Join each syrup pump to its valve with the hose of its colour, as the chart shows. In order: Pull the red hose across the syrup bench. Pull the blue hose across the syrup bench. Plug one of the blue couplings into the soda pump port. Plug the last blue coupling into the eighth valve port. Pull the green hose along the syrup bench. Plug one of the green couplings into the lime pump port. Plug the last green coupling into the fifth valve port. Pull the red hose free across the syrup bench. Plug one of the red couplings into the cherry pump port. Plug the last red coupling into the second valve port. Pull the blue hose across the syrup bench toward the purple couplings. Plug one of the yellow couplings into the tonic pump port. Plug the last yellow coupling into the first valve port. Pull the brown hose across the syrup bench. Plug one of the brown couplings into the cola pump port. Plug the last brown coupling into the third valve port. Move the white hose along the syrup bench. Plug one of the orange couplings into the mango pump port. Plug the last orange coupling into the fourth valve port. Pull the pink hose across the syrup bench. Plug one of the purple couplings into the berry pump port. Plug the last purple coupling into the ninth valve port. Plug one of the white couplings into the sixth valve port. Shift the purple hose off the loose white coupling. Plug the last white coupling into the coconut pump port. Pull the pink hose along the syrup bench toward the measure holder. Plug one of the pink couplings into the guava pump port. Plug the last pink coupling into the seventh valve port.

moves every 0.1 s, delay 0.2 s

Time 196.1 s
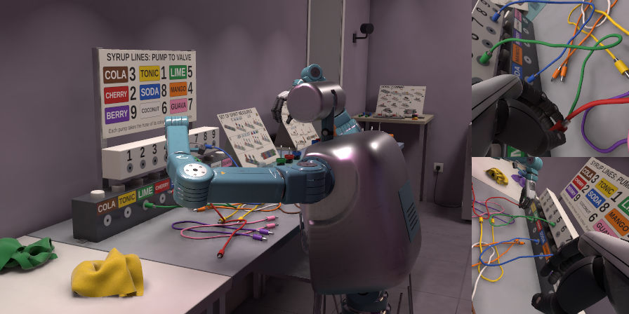C510 R546555766485598489413481454024t515527624i524567625m506566625e613570777 L455600663482598492484489402009t514465624i525441626m507440626e472575581

L498516541499513501500
L495513534499512501500
L492509527500510501500
L493505517500507501500
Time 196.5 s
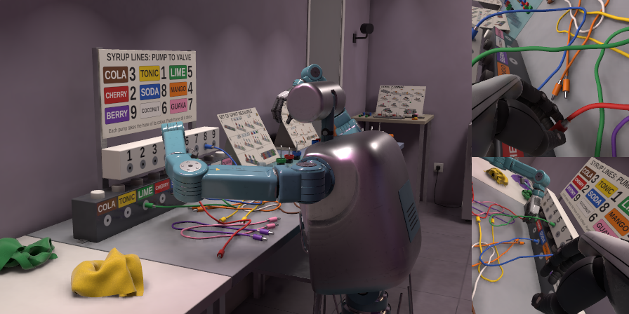C510 R546555766485598489413481454024t515527624i524567625m506566625e613570777 L455607681480598494463487408009t515465624i525441626m507440626e471577600

hold
L499499501
hold
hold
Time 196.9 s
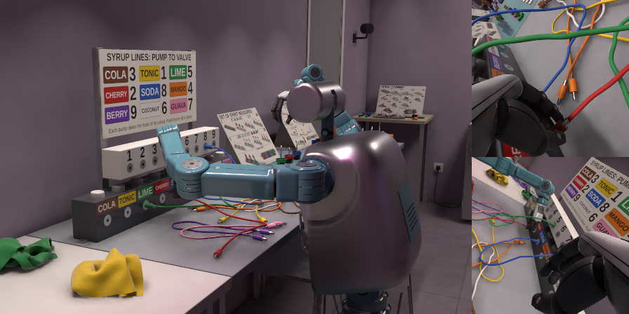C510 R546555766485598489413481454024t515527624i524567625m506566625e613570777 L452609687479598495455486412009t515465624i525441626m507440626e471577606

hold
L493505497501497501500
L487509496501494502500
L487509498501495502500t506471487i496516493
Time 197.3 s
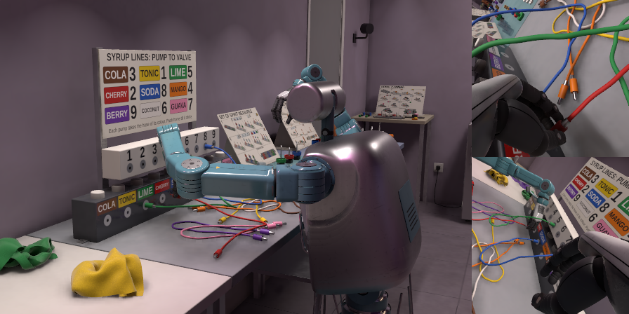C510 R546555766485598489413481454024t515527624i524567625m506566625e613570777 L452609688478597495456486411009t515465624i525441626m507440626e471577605

L490505501
hold
L498500501500499500500
hold
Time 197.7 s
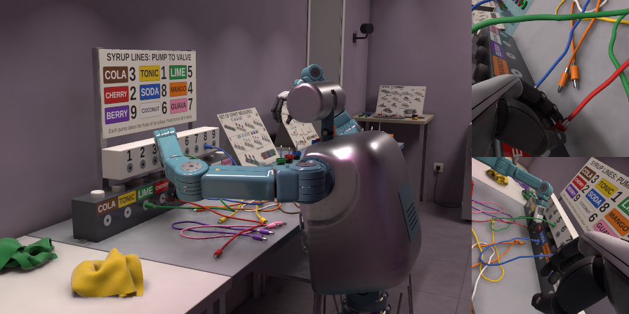C510 R546555766485598489413481454024t515527624i524567625m506566625e613570777 L447612687476597495461486409009t516465624i524441626m507441625e471578605

hold
L500500501
L499500503
L498500503
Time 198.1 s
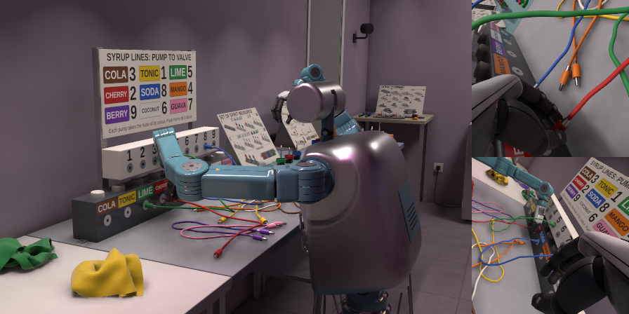C510 R546555766485598489413481454024t515527624i524567625m506566625e613570777 L447612687476597495462486409009t516465624i524440626m507441625e471578605

L497500502
L497500502
L497500502
hold
